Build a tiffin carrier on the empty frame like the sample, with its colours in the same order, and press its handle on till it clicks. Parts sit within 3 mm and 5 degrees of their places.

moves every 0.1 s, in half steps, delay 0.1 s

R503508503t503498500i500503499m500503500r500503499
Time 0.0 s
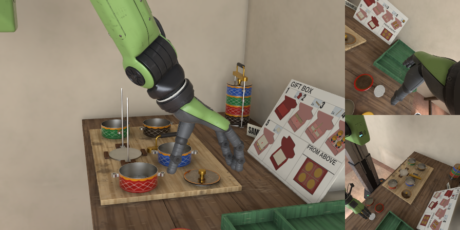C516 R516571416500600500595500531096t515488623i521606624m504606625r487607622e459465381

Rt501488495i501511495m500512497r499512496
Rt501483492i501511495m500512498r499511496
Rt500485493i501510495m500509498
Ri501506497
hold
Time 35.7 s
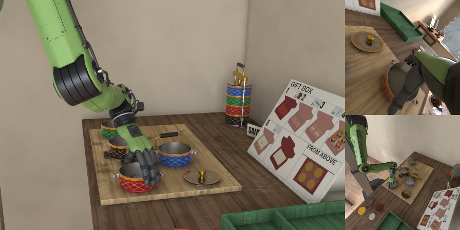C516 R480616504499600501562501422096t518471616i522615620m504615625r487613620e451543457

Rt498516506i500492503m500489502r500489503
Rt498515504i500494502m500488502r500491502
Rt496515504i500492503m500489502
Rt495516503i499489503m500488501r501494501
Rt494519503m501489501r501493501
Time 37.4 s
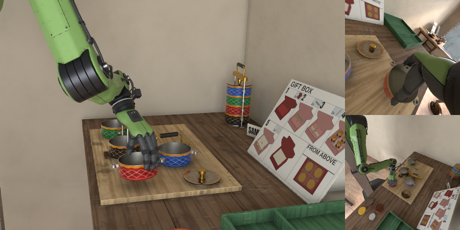C516 R481603507500600498572498431096t514487622i522602625m504605628r486602623e457539454

R518440548496464501500t496515503
R516442552497464500500
R516440555499464498500t497516503i499495501
R515440558499464498500
R513442558497464497500
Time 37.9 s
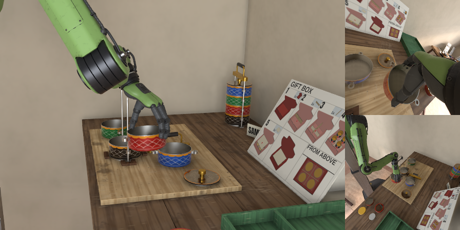C516 R487585520502600495591496459096t513486622i522601625m504603628r486601623e466535459

R508442559497464497500
R504444560500464497500
R498446559500464497500
R491450557502464499500
R484454558502464499500
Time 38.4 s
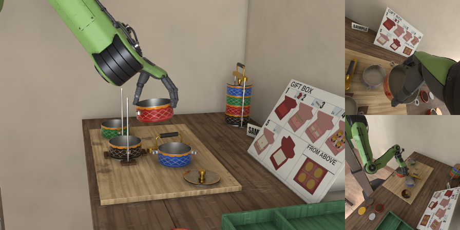C516 R489569535506600495599494492096t513486622i522601625m504603628r486601623e472533467

R476458555503464500500
R468462551503464500500
R461470547504464502500
R457476545504464502500
R451484542504466505500
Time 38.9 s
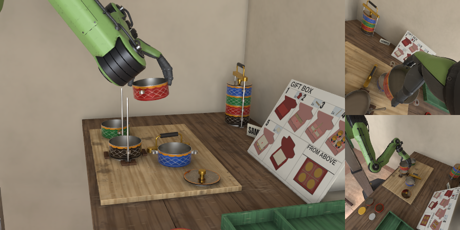C516 R482558549506600500597494525096t513486622i522601625m504603628r486601623e470536474

R446490538504466505500
R442500534501464504500
R441508529501464504500
R441518524501464504500
R447526519498466504500
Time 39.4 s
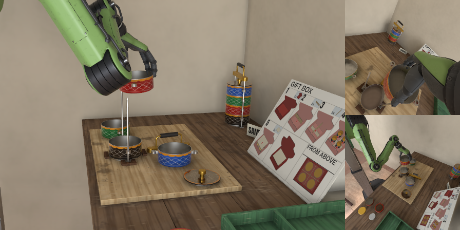C516 R468557558501600503583497556096t513486622i522601625m504603628r486601623e460544477

R459532514496470501500
R471536509494474500500
R483536504496486501500
R491530502
R496520501
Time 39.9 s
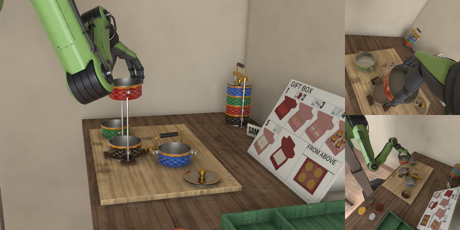C516 R461565561500600499569500572096t513486622i522601625m504603628r486601623e452548475

R497510500500500500500
hold
hold
hold
R498502504498502501500
hold
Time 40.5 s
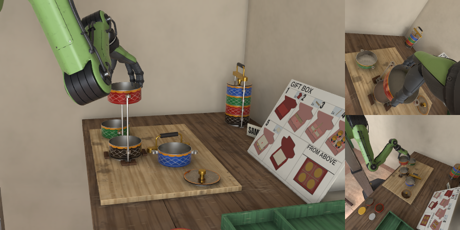C516 R461567561499600499569501572096t513486622i522601625m504603628r486601623e452548475

R498502504498504501500
R498502504497504503500
R497502505497504503500
R497500505497502503500
R498500504496502501500
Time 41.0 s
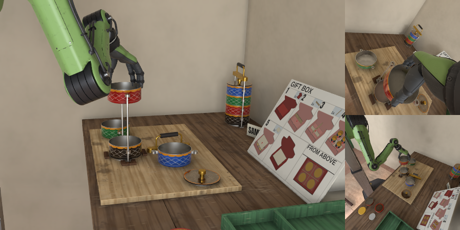C516 R461566562497600497571504570096t513486622i522601625m504603628r486601623e451549478

R497504503497502503500
R497510503498502501500
R498514501
R500514500
R497516500500500500500
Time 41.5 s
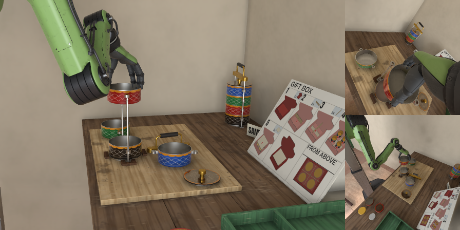C516 R461568562496600495572506569096t513486622i522601625m504603628r486601623e450549479

R497516500
R497516500498500501500
hold
hold
hold
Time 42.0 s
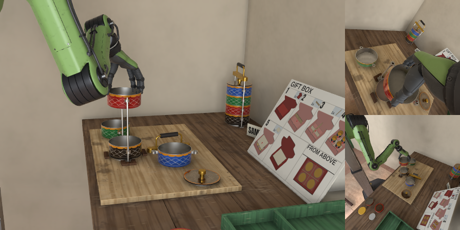C516 R461571562495600495572507569096t513486622i522601625m504603628r486601623e449549478

R497506500
R498516501e500514503
R498530501e501530504
R496542501e501540504
R496550501e498542501
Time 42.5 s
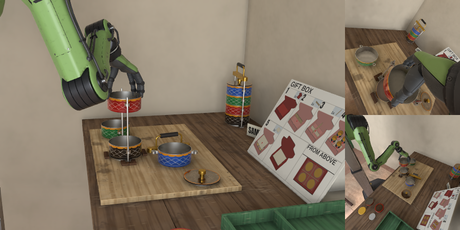C516 R461577562495600495572507569096t513486622i522601625m504603628r486601623e449554478

R497552500e498542501
R497548500e498542501
R496544501e500542503
R497544503e501542504
R497542503e501542504
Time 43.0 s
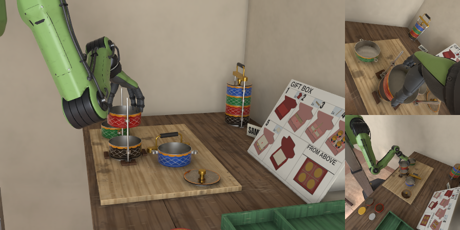C516 R461589562495600495572507569096t513486622i522601625m504603628r486601623e449566478

R496544501e500542503
R497544500e500542503
R497544500e500542503
R497542500e501542504
R496538501e501542507
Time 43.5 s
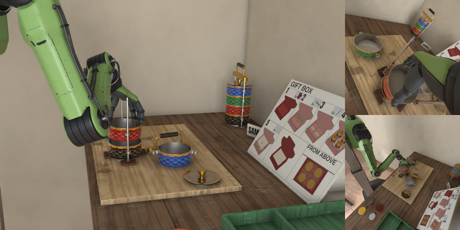C516 R461600562495600495572507569096t513486622i522601625m504603628r486601623e449577477

R497528503e503538510
Re502520509
R497506500
hold
hold
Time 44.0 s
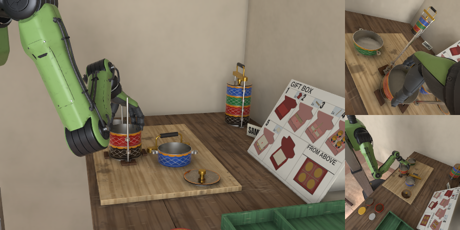C516 R461603562495600495572507569096t513486622i522601625m504603628r486601623e449582478

hold
Rt501490496i501511496m500511497r499510497
Rt505488495r498511497
Rt509488495i502511496m500511497r498511497
Rt505488493i501510495m500510497r500510496
Rt500494496i500506497r501507497
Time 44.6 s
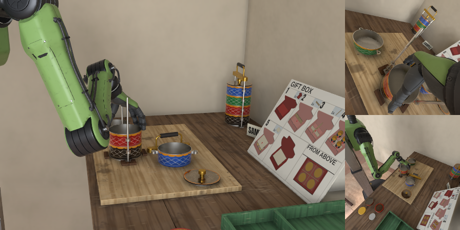C516 R461604562495600495572507569096t520472616i523614620m504616624r484614619e449582478

Rt497497498r502504498
Ri499499501m500501500
R498504501
Ri499500500
Ri500502499
Rm500500499
hold
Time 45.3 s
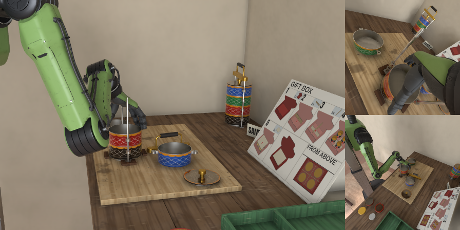C516 R461604562495600495572507569096t517469614i522619618m504620623r486618617e449582478

R497502500
R497494500e501492502
R498478501e501476502
R498462501e501462504
R498452501e502456506
R497448500e504456507
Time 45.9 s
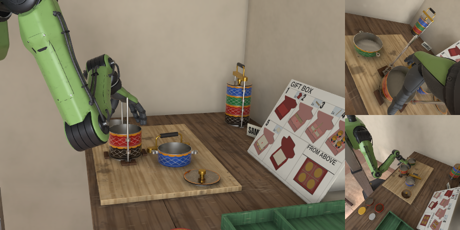C516 R461597562495600495572507569096t517469614i522619618m504620622r486618617e449575479

R497454500e502456506
R500460500e500456503
R498472501e499456498
R498488501e499474498
hold
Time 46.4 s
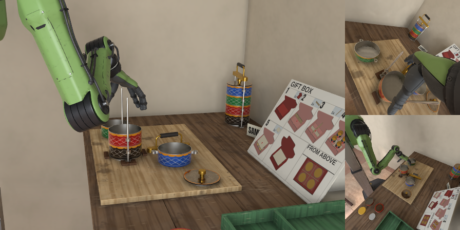C516 R461586562495600495572507569096t517469614i522619618m504620622r486618617e449564478

hold
hold
hold
R497480500502502499500
R497458500502502496500
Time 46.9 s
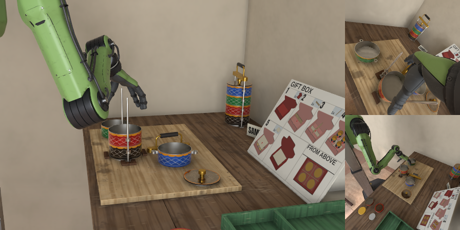C516 R461585562495600495572507569096t517469614i522619618m504620622r486618617e450564479

R498444501
R497438503499502496500
R497446503499502496500
R498464501
R497482500
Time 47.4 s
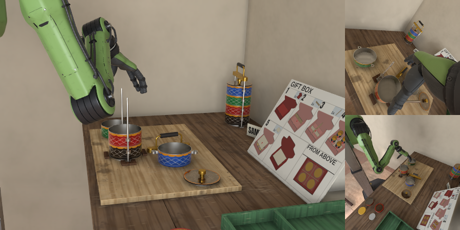C516 R461570562499600495574504568096t517469614i522619618m504620622r486618617e453563487

hold
hold
hold
B501500504
B505500518
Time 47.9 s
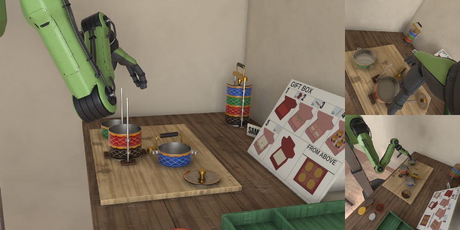C516 R460569563499600495573504568096t517469614i522619618m504620622r486618617e453563488

B509500536
R498504507 B512501551
R497504508 B514501559
B514501557
B512501547
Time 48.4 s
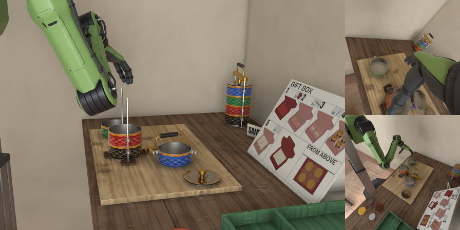C516 R444569584500600495560504580096t517469614i522619618m504620622r486618617e450563509

B508500531
R499502496 B503500513
hold
hold
R499502498
